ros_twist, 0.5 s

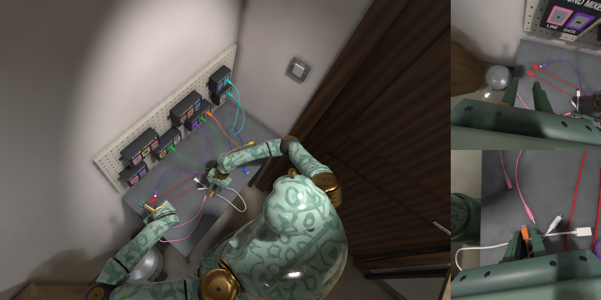R 380 -32 816, -17 47 -86, 94 34 1, 22. L 426 257 992, 49 8 -87, 17 -99 1, 30. Base. Camera 103 288 2103, 29 -36 -89, -63 -77 11

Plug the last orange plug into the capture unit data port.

right_twist: {linear: {x: -0.001, y: -0.001, z: -0.004}, angular: {x: -0.01, y: 0.01, z: 0.00}}
right_gripper: {position: 0.000}
left_twist: {linear: {x: 0.000, y: 0.000, z: 0.000}, angular: {x: 0.00, y: 0.00, z: 0.00}}
left_gripper: {position: 0.030}
cmd_vel: {linear: {x: 0.000, y: 0.000}, angular: {z: 0.000}}
